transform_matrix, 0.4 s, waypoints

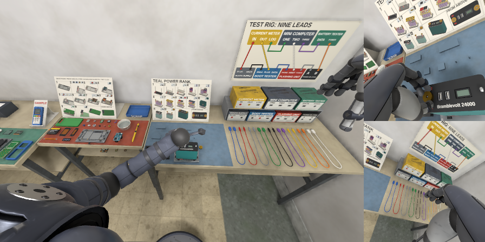R 444 -192 560, 0 0 -100, 100 0 0, 96, tips 15 -12 123, 21 106 124, 4 106 125, -13 107 122, -28 104 102. L 524 198 122, 1 -1 -100, -78 -62 0, 15, tips 14 -32 124, 23 -62 125, 6 -62 124, -10 -40 63, -21 -39 57. Base. Camera 126 28 740, 66 24 -71, 34 -94 0
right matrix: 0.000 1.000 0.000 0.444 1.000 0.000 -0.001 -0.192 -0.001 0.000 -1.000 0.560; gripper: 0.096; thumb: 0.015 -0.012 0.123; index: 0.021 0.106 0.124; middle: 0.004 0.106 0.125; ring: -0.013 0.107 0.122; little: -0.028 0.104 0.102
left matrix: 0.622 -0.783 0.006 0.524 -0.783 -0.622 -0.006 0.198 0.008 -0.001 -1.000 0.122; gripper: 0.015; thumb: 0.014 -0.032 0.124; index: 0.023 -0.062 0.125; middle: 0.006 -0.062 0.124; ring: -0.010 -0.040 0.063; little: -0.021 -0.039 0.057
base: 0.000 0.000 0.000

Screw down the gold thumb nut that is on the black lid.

right matrix: 0.000 1.000 0.000 0.444 1.000 0.000 0.000 -0.192 0.000 0.000 -1.000 0.560
left matrix: 0.163 -0.987 -0.005 0.525 -0.987 -0.163 -0.001 0.199 0.000 0.005 -1.000 0.122; gripper: 0.000; thumb: 0.016 -0.045 0.120; index: 0.023 -0.055 0.123; middle: 0.006 -0.058 0.123; ring: -0.010 -0.040 0.059; little: -0.021 -0.040 0.053
